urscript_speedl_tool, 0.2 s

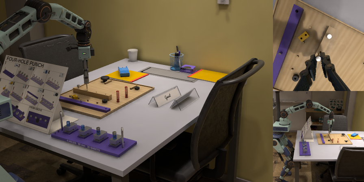R -279 662 2027, 0 100 0, -11 0 99, 14. Base. Camera 762, -1 34 94, 100 2 0

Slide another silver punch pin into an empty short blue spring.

speedl(in_tool([0.004, -0.197, -0.117, 0.00, 0.00, 0.00]), a=5)
rq_move(241)
set_base([0.000, 0.000, 0.00])
